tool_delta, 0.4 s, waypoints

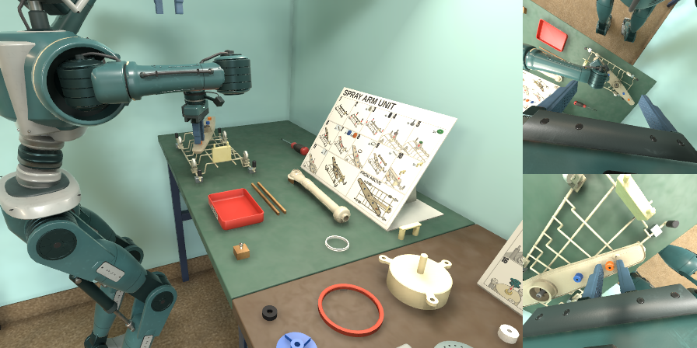R -207 362 1067, 1 100 2, -15 2 -99, 25. L -263 -27 1060, -1 100 1, -65 -2 76, 110. Base. Camera 466, 0 42 91, 100 0 0

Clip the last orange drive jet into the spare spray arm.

R518515473500500500540 L500500500 B500500500
